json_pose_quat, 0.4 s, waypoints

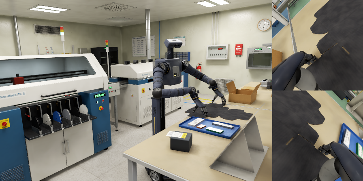R 479 -195 873, -15 -1 -99, 99 2 -15, 96, tips 15 -12 123, 21 106 124, 4 106 125, -13 107 122, -28 104 102. L 468 261 874, -15 0 -99, -99 -2 15, 96, tips 15 12 123, 21 -106 124, 4 -105 125, -13 -107 122, -28 -104 102. Base. Camera 1225 -1806 1428, -67 72 -19, 73 68 -3
{"right": {"position": [0.479, -0.195, 0.873], "rotation": [0.053, -0.697, -0.713, 0.057], "gripper": 0.096, "thumb": [0.015, -0.012, 0.123], "index": [0.021, 0.106, 0.124], "middle": [0.004, 0.106, 0.125], "ring": [-0.013, 0.107, 0.122], "little": [-0.028, 0.104, 0.102]}, "left": {"position": [0.468, 0.261, 0.874], "rotation": [0.054, 0.712, -0.698, -0.056], "gripper": 0.096, "thumb": [0.015, 0.012, 0.123], "index": [0.021, -0.106, 0.124], "middle": [0.004, -0.105, 0.125], "ring": [-0.013, -0.107, 0.122], "little": [-0.028, -0.104, 0.102]}, "base": [0.000, 0.000, 0.000]}

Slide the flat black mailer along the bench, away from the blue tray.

{"right": {"position": [0.452, -0.196, 0.877], "rotation": [0.061, -0.697, -0.712, 0.064], "middle": [0.004, 0.102, 0.126]}, "left": {"position": [0.441, 0.260, 0.877], "rotation": [0.060, 0.711, -0.697, -0.062], "middle": [0.004, -0.102, 0.126]}}
